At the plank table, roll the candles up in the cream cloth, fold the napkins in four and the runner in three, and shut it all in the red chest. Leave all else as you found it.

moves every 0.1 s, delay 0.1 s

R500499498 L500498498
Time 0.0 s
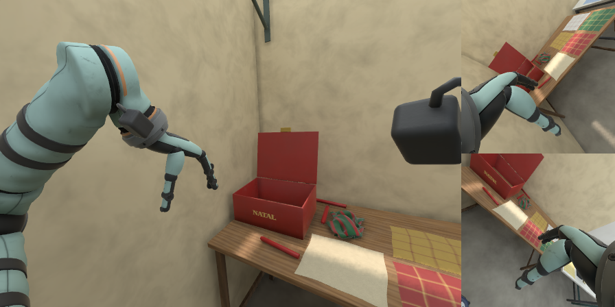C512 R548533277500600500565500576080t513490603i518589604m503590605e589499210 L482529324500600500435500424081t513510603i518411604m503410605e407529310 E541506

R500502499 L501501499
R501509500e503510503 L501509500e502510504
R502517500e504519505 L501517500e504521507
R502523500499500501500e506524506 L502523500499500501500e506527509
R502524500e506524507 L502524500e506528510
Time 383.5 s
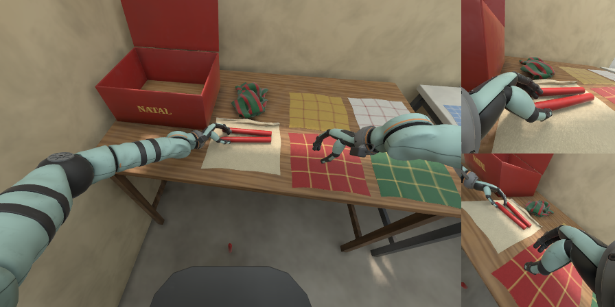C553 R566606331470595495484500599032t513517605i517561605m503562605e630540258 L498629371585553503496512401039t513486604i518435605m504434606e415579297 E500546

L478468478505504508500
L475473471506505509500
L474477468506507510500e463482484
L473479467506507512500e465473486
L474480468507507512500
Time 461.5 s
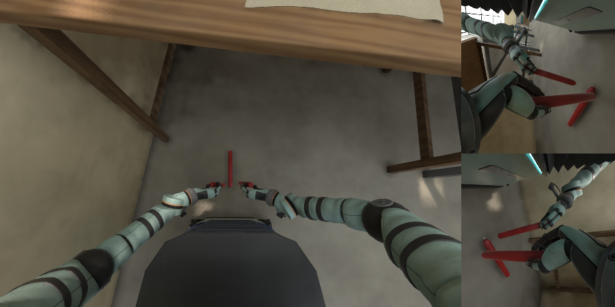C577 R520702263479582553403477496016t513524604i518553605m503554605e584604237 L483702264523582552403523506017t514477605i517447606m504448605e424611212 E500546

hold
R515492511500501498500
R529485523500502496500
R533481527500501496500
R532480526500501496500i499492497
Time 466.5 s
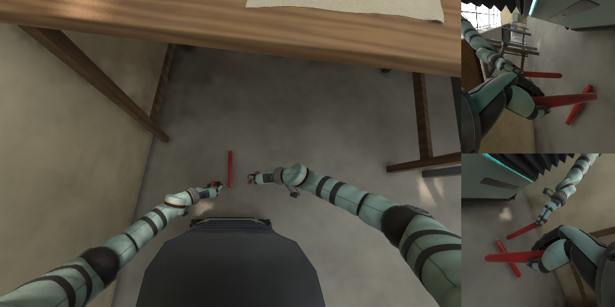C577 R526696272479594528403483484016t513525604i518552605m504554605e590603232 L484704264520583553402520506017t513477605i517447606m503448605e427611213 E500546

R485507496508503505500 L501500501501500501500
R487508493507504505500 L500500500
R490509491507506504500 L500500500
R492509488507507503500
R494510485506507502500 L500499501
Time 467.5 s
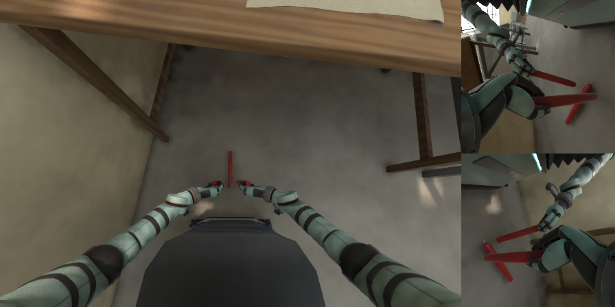C577 R518705264476585548403475496016t513525604i518552605m504554605e572612214 L484706265519582553402519506017t513477605i517447606m503448605e429612214 E500546

R500498500501500500500
Ri499493498
hold
hold
hold
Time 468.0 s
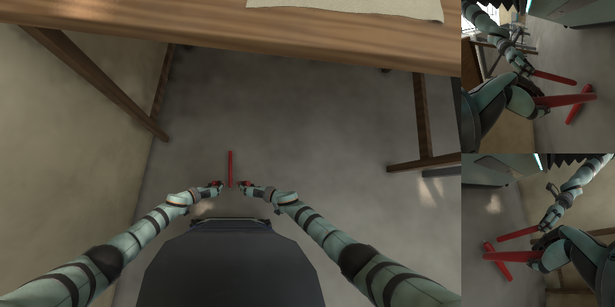C577 R518705264476584548403475496016t513524604i518553605m503554605e572612213 L484706265519582553402519506017t513477605i517447606m503448605e429612214 E500546

hold
R501498500 Lt500485496i500511496m500504498
hold
hold
hold
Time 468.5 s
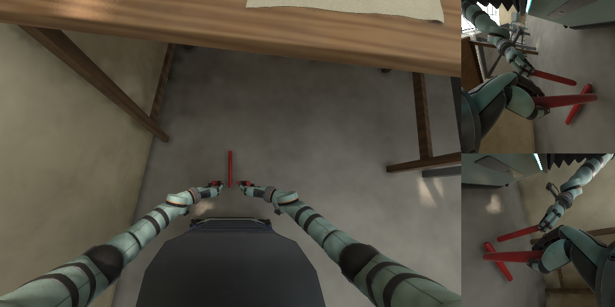C577 R518705264476584548403475496016t513524604i518553605m503554605e573612213 L484706265519582553402519506017t511477605i517448605m503448605e429612214 E500546

R500500500499499501500 L499500500
R500502500498499501500 L498503499501500498500
R500504501498499501500 L498505499501499497500t503485495
R499505501498498502500 L498505500500499497500
R499506501 L500506500500500497500
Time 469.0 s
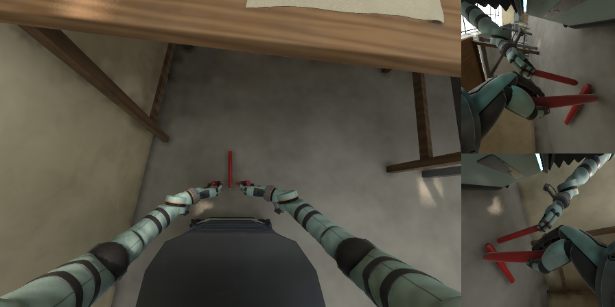C577 R518707265473585545404472494016t513524604i518553605m503554605e569612218 L483708265522581554403522505017t512477604i517447605m503448605e433612216 E500546

R499507500499500501500 L500507499
R498505500t501513496i499492497m501494497 L501506499
R499503500t501512497m501494498 L501503500
L501500500
Ri500493498m500495498
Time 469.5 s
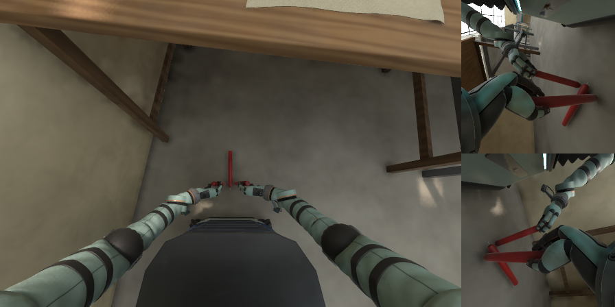C577 R517711265472585544404471495017t512524604i517552604m504554605e563612224 L484711265523581554403524506017t512477604i517447605m503448605e439612223 E500546

Rt501514496
hold
hold
R499497499 L501498499
R498497500 L503498499
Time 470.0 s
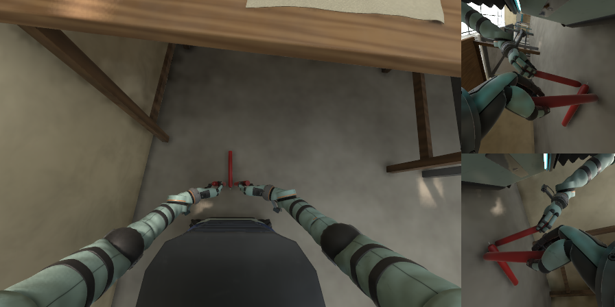C577 R517711264472585544404471495016t512524604i518552605m504554605e563612224 L484712265523581554403524506017t512477604i517447605m503448605e440612223 E500546

R497497500 L503497500
R497497500 L503497500
R497498500 L503497499
R498498500 L503497500
R499497499 L502497500
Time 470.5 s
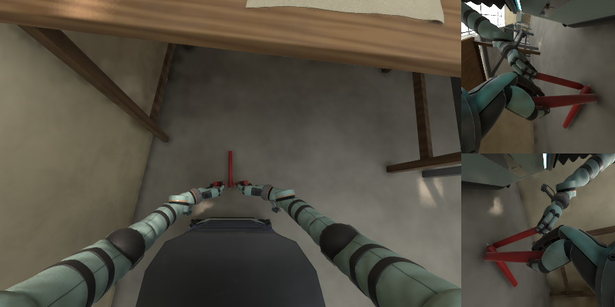C577 R515710265472585544404471495016t512524604i518552605m504554605e562612224 L486711265523581554403524506017t512477604i517447605m503448605e440612222 E500546

hold
hold
hold
R498498500 L501498500
R497497500 L503498500
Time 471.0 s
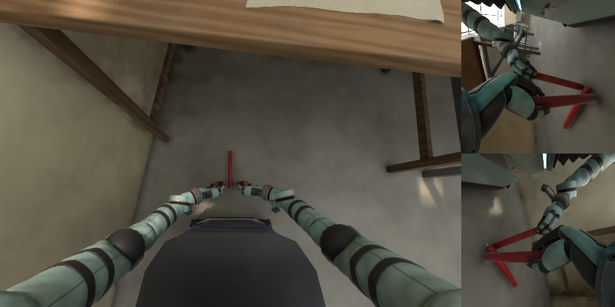C577 R515710265472585544404471495016t512524604i518552605m504554605e562612224 L486711265523581554403524506017t512477604i517447605m503448605e440612222 E500546

R496497500 L504497500
R496497499 L504497499
R497497500t503513496 L503497499
R497498500 L503497500
R496497499 L504497500t503486496m501505498
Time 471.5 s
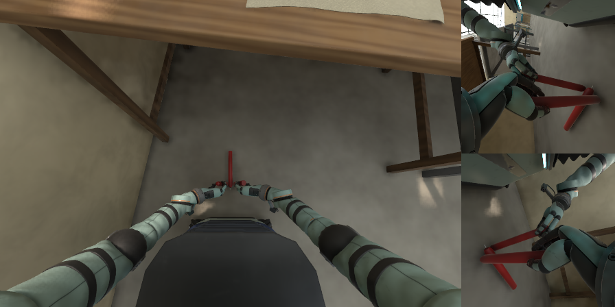C577 R513710265472585544404472495016t512524604i518552605m504555605e561612224 L488711265523581554403524506017t512477604i517447605m503448605e441612222 E500546

R496497499 L504497500
R497497500t503514496i499492497m500493497 L504497499
R496497500t503512497i499493498 L504497499
R496497499t503513496i499492497 L503497500
R496497499t503516495i499491497m501492497 L503497500
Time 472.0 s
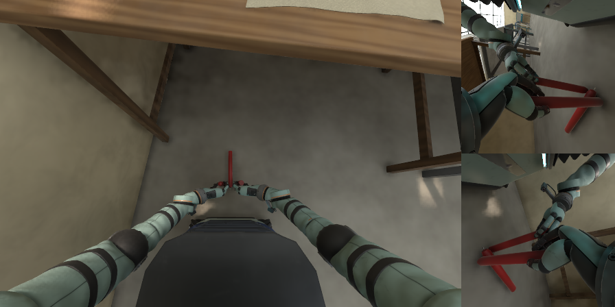C577 R511710265472585544404472495016t512525604i517553605m503555605e561612223 L490711265523581554403523505017t512477604i518447605m504447605e442612222 E500546

Rt504518494i500489496m501491496
Rt504519494 L501498499500500499500
Lt505486496
hold
R500497500 L500497500
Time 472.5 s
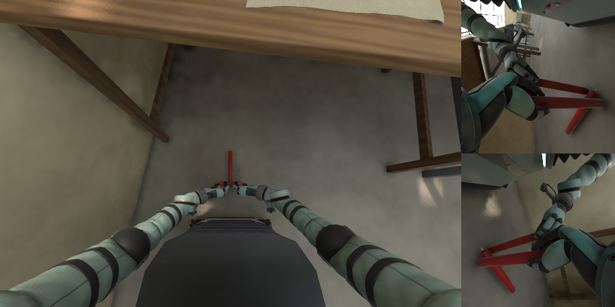C577 R510710265472585544404472495015t512525604i518552605m504555605e560612223 L491711265523581554403524505017t512477604i518447605m504447605e443612223 E500546

R500496500 L500496500
R500494500 L500495500
R500493500 L499494500
R500494500 L500493500
R500495499 L501494499501500499500
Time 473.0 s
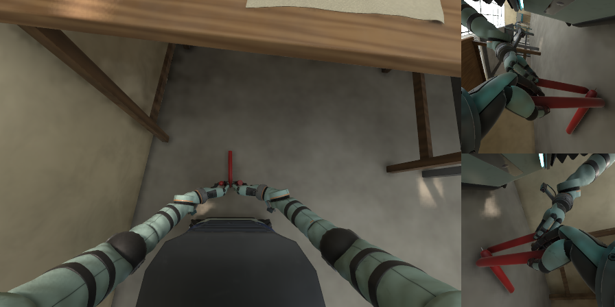C577 R511709265473585544404472495015t512525604i518552605m504555605e563612221 L491709265523581554403524506017t512477604i518447605m504447605e440612220 E500546

R500494500t505518494m500490496 L500494499
R500494500 L500494500
R500494500 L500494500
R500494500 L500494500
R500495500 L500495500
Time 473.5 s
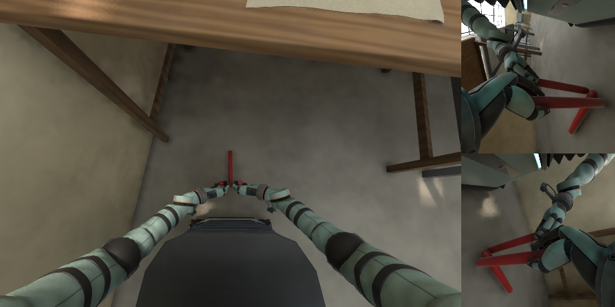C577 R511707265473585544404472495015t512525604i518552605m503555605e566612219 L491707265523581555403524506017t512477604i518447605m504447605e437612217 E500546

R500496500 L500496500
hold
hold
R499495501 L500496501499500499500
R499493502499500501500 L500493503
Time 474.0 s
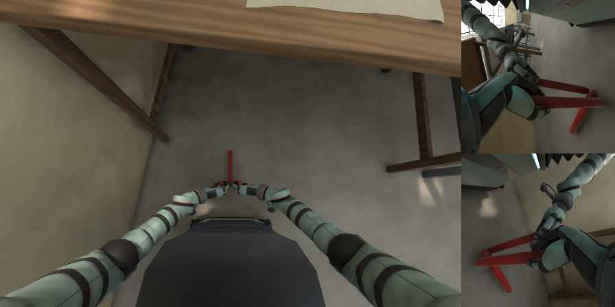C577 R510706265472585544404472495015t512525604i518552605m503555605e567612218 L491707266523581554403524505017t512477604i518447605m504447605e436612216 E500546

R501491504497499501500 L500490505498500500500
R500488507496499501500 L500488506496500500500t505486497m500506497
R500485510496500501500t505516495i498491497 L500486508495500499500
R500484511495500501500t505514496i498492498m501491496 L500484511495500499500
R499484511495500501500t505513496i499493498 L500483512495500499500
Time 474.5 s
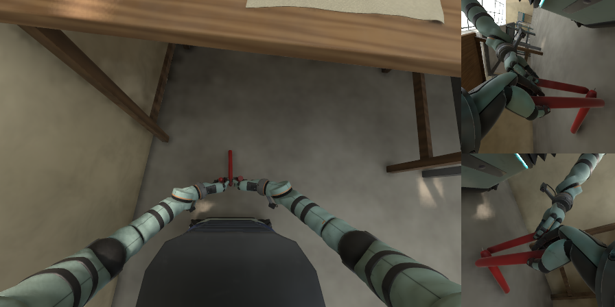C577 R511700269472588537404471496016t513525604i517552605m503555605e575611221 L491701270523585548403524503017t513477604i518447605m503447605e427611218 E500546

R499483512495500501500t504511497i499493498 L500484512495500499500
R500484512495500500500m500492496 L500484512495500499500
R500484513495500500500 L500484513495500499500
R500484514495500501500 L500485514495501499500
R500485514495500501500 L500485515495501499500
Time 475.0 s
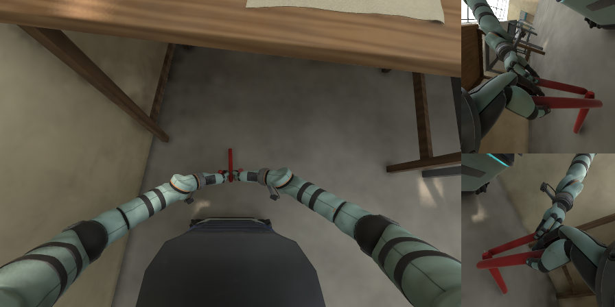C577 R510692276472592528404471500016t514525604i517552605m503555605e582607231 L491693277523589539403524501017t513477604i518447605m503448605e418607230 E500546

R500486515495500501500t501512497 L500485515495500499500
R499486515495499501500 L500486514495500499500
R499487513495499501500 L500488513495500499500
R500489511496500500500t502513496m501492496 L500490512496500499500
R500492509497500500500t502512497 L500492509497500499500
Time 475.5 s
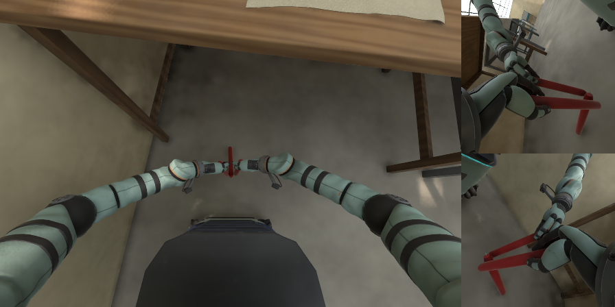C577 R511687284472594519404471502016t513525604i517552605m503555605e585602241 L491688284523592531403525499017t513477604i518447605m503448605e414602242 E500546

R499494506498500501500 L500493505
Rt502513496 L500495502499500500500
Rt502515495i500492497m500491496
R500497500t502517494i500490496
Rt502518494m500490495
